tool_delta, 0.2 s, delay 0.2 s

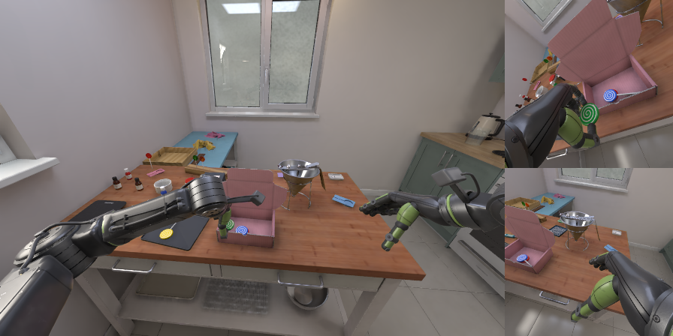R 300 328 316, -50 87 7, 15 0 99, 96, tips 15 -12 123, 21 106 124, 4 106 125, -13 107 122, -28 104 102. L -80 408 388, 0 100 0, 7 0 -100, 25, tips 16 -20 106, 16 -74 107, 6 -45 63, -10 -43 56, -22 -41 51. Base. Camera 520, 0 47 88, 100 0 0

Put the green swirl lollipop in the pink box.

R500500500t500500500i500500500r500500500l500500500 L575447514500500464485t500491498i501510497m500500500r500500500l501501501 B500500500
